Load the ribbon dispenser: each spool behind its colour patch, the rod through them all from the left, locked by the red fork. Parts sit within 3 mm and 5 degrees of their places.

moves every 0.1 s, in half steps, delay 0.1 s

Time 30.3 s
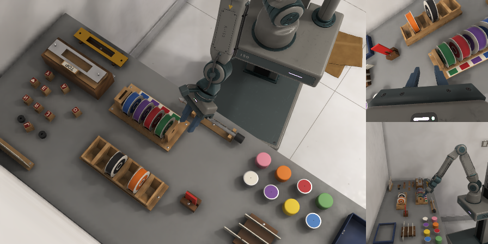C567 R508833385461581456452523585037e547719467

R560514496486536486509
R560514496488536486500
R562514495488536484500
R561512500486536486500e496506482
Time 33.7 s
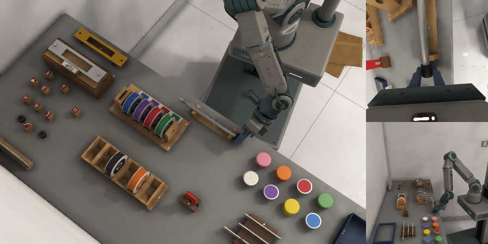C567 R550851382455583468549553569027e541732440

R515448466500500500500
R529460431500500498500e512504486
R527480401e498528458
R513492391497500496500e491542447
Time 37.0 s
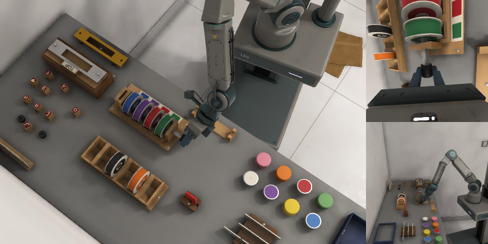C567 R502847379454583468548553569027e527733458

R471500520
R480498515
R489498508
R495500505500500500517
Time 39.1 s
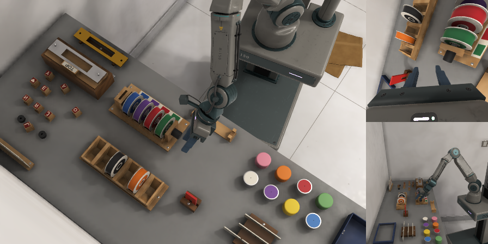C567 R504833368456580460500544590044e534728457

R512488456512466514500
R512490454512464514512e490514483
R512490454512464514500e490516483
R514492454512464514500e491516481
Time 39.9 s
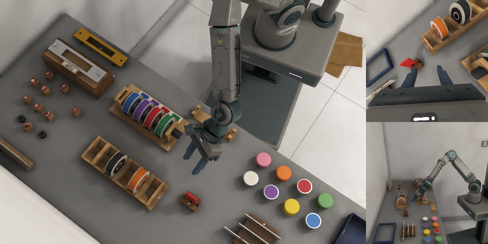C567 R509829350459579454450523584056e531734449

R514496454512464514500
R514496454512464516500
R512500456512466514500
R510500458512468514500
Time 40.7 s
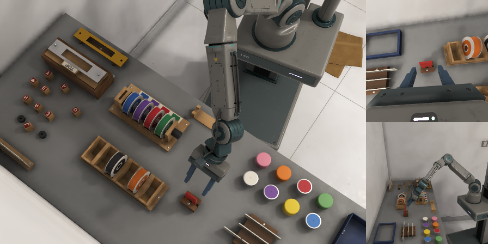C567 R513829334466580451418501558056e528742441

hold
hold
R495512493
R490524485
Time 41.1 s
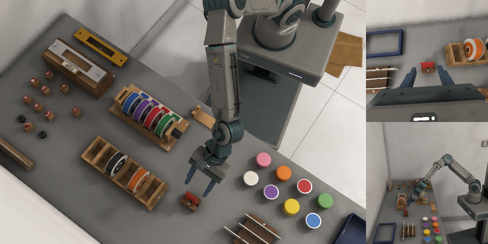C567 R513829333466580451418500557056e528742440

R487536480
R485534480e485532480
R487530480
R488526484
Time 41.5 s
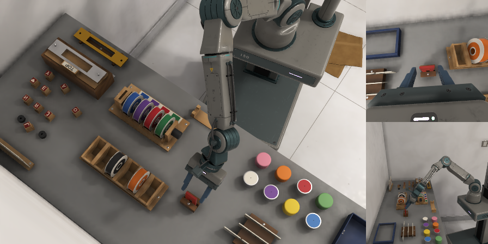C567 R510836329466580451418500557056e526748436

R493516491
hold
hold
R500498500500500500460
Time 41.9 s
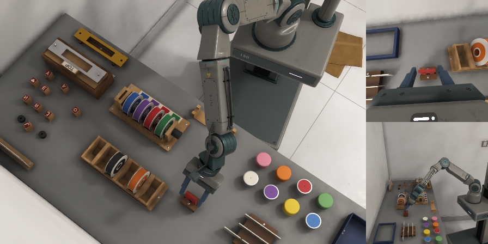C567 R509838328466580451418500557056e525750434

R500500500500500500460
R500500500500500500460
R500500500500500500490
R500500500500500500490
R500500500500500500490
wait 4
R500476500
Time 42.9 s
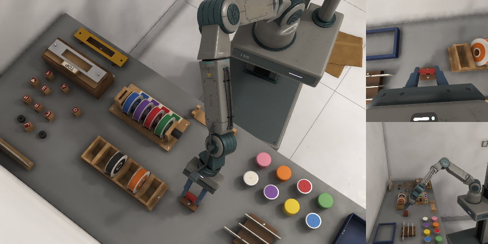C567 R509838328466580451418500557037e525750434

R500452502500502500500
R495430507500510500500
R486430516500522500500
R471440536500532500500
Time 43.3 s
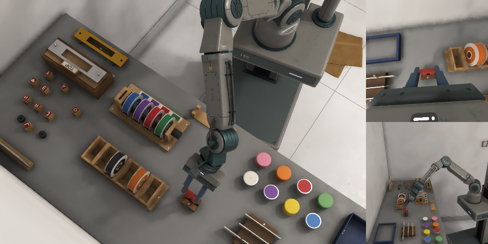C567 R508827329463580453422500563037e528745437

R456452559500538502500e515462532
R442464577500540502500
R437470584500542500500
R437474586500542500500
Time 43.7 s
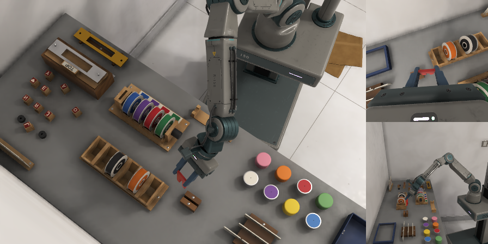C567 R498819343451580465442500581037e531737444

R437474586500542500500
R437474586502540500500
R437476586502540500500e505480534
R440480587500540500500e502482532
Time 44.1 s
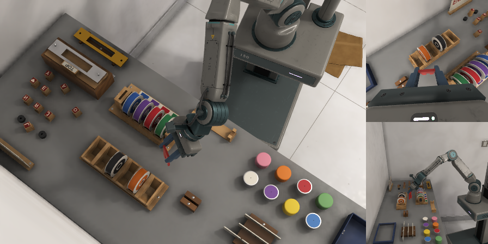C567 R486814361443580480467500594037e534731452

R440482587500542500500e502484528
R438484588500542500500e502486526
R438488588502542500500e499492522
R438492588502540500500e497494521
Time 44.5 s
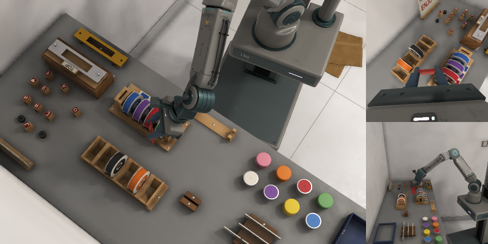C567 R474811379440580497495500600037e534728457

R440492587500540500500e495496519
R442496587500540500500e492500517
R440500589500542502500e488504516
R440500589500542500500
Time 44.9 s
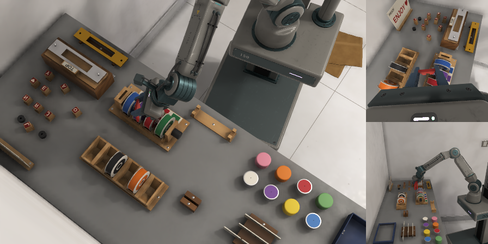C567 R462810397442580514523500597037e533728461

R442502587500540500500
R448518578502538500500
R457534565502536500500
R470542547502530500500
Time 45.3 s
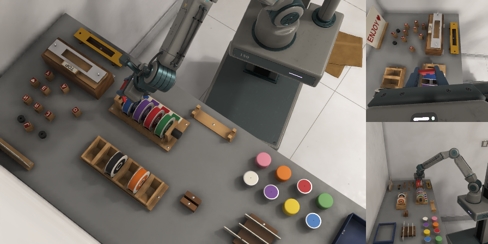C567 R452813413448580529548500588037e528731462

R480538531500522502500
R492522515500512502500
hold
hold
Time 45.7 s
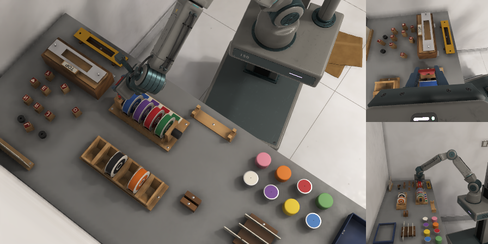C567 R450818417451580535557500582037e525734461

R502500498
hold
R500504498
R500510500
R500512500
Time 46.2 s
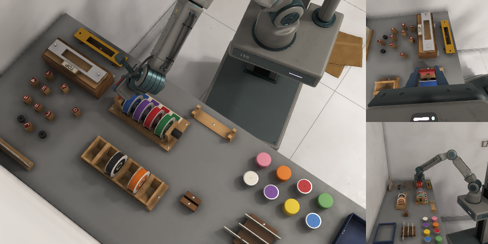C567 R450819417450580535557500582037e525734461

R500510500
hold
R498504502
R496506503
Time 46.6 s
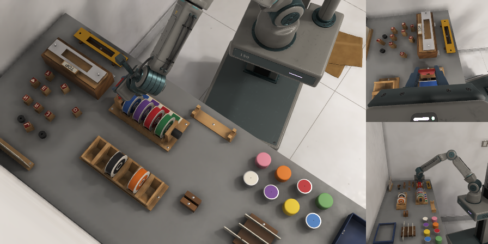C567 R450820417450580535557500582037e525734460

R495506505
R494508503
R500510500
R504506497
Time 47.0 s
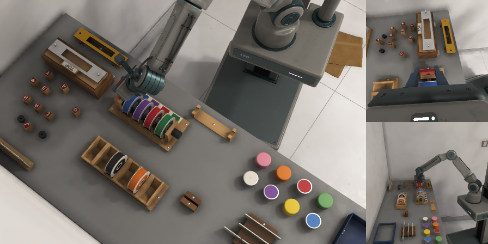C567 R449821417451580534557500582037e524735460

R504504497500500500500
hold
hold
R502522502
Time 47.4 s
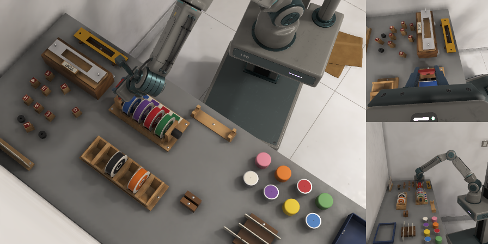C567 R450822417451580535557500582037e524735460

R502542502e484516498
R500560500
R500560498498500498500
R500552500
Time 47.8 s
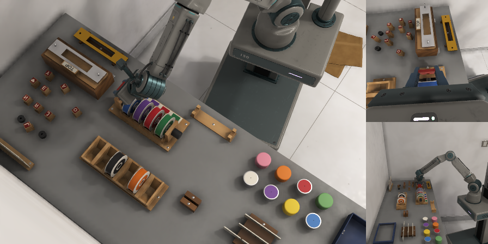C567 R450830417451580535557500582037e521739459

R502536500
R502520500
R502508500500500500520
hold
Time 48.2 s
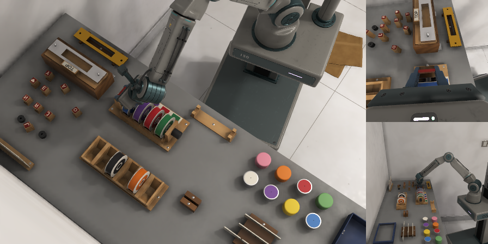C567 R450837417451580534557500582040e519741457

hold
hold
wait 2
R509482493
R522464487
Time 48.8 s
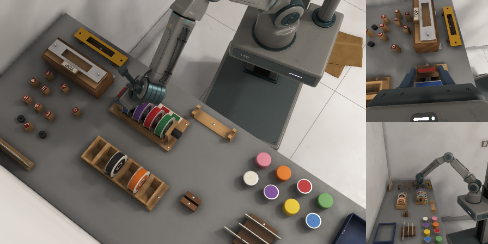C567 R450837417451580534557500582057e520741457

R541442490
R553434505
R558438536e552442539
R556450565e556438555
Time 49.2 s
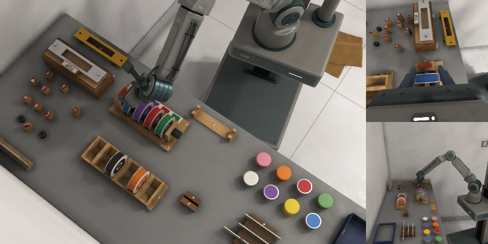C567 R458826416451580534557500582057e528731461

R552458582
R549462578
R543470563
R530480544
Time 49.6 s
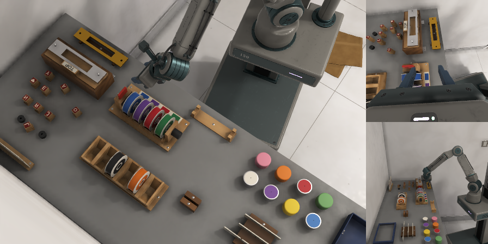C567 R469817431451580534557500582057e542720471

R515490522
hold
hold
hold
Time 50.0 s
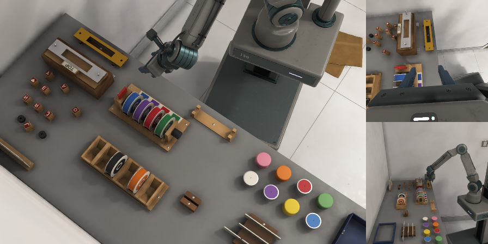C567 R472815435451580534557500582057e545718472

hold
hold
hold
hold
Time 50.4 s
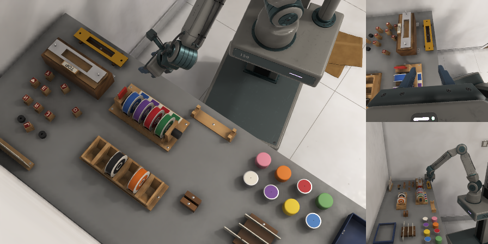C567 R472815435451580534557500582057e545719472

hold
hold
hold
hold
